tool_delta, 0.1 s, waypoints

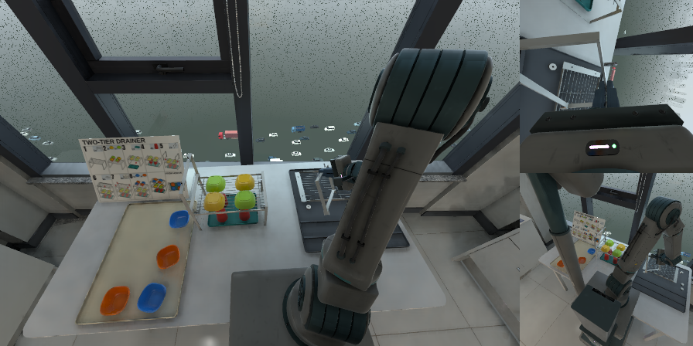R 241 558 496, -44 66 61, -33 -75 57, 2. Base. Camera 791, 0 75 66, 100 0 0

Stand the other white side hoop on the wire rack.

R577555512471528488498 B501500501
